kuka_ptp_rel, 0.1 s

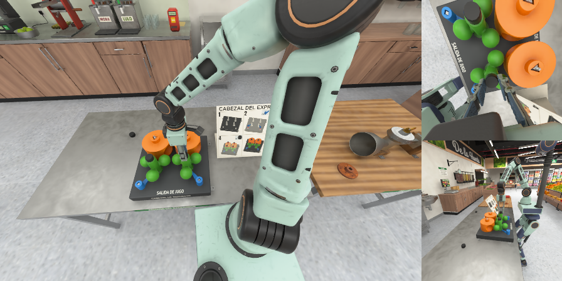R joints 22 24 63 126 -29 46 -28, 338 200 141, 0 1 -100, 100 -5 0, 33. Torso joints 373. Base. Camera -7 125 671, 60 -8 -80, -13 -99 0

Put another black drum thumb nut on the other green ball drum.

PTP_REL {A1 -2.73, A2 -1.44, A3 -3.38, A4 0.05, A5 2.40, A6 -0.84, A7 10.54}
GRIP(0.0)
